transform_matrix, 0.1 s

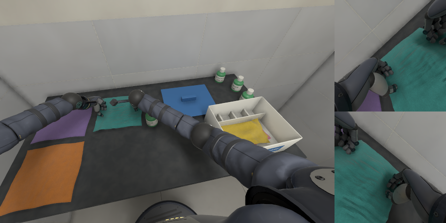R 673 18 14, 7 5 -100, 100 -1 6, 10, tips 16 39 122, 21 62 124, 4 65 124, -13 62 122, -27 63 109. L 697 202 15, 0 -6 -100, -97 26 -2, 31, tips 15 -22 124, 21 -66 125, 4 -69 124, -13 -66 122, -28 -68 110. Base. Head -15 50. Camera 121 -20 606, 62 -17 -77, -26 -97 0
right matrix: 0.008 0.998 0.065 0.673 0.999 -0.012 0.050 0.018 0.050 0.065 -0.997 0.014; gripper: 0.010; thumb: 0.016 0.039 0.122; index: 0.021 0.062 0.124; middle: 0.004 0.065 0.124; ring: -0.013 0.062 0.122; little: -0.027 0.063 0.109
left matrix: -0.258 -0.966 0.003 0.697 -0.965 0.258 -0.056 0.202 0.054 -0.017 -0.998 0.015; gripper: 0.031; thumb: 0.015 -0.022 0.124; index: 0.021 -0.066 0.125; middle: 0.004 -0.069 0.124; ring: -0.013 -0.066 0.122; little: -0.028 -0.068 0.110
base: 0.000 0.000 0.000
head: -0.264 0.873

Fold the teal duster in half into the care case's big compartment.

right matrix: 0.010 0.998 0.060 0.674 0.999 -0.013 0.050 0.018 0.050 0.060 -0.997 0.012; gripper: 0.023; thumb: 0.015 0.026 0.125; index: 0.021 0.065 0.125; middle: 0.004 0.066 0.125; ring: -0.013 0.066 0.122; little: -0.027 0.068 0.109
left matrix: -0.258 -0.966 0.002 0.699 -0.965 0.258 -0.056 0.202 0.054 -0.017 -0.998 0.014; gripper: 0.024; thumb: 0.015 -0.030 0.123; index: 0.021 -0.067 0.125; middle: 0.004 -0.068 0.124; ring: -0.013 -0.065 0.122; little: -0.028 -0.067 0.110
